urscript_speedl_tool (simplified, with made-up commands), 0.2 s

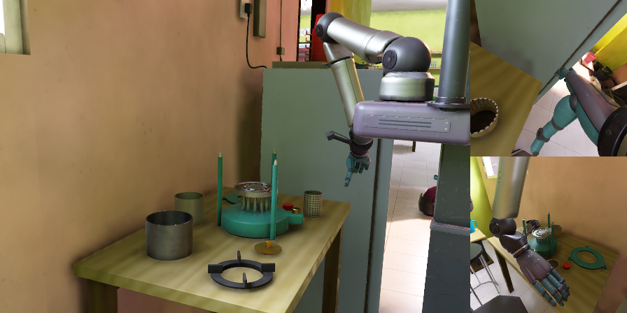R 416 344 1466, -10 98 15, 39 -10 92, 96, tips 15 -37 106, 21 129 107, 4 130 108, -13 131 105, -30 124 85. Base. Camera 470, 0 18 98, 100 -2 0

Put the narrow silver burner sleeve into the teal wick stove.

speedl(in_tool([0.145, -0.106, -0.011, 0.14, 0.91, -0.02]), a=5)
rq_move(0)
set_thumb([0.000, 0.000, 0.000])
set_index([0.000, 0.000, 0.000])
set_middle([0.000, 0.000, 0.000])
set_ring([0.000, 0.000, 0.000])
set_little([0.000, 0.000, 0.000])
set_base([0.000, 0.000, 0.00])
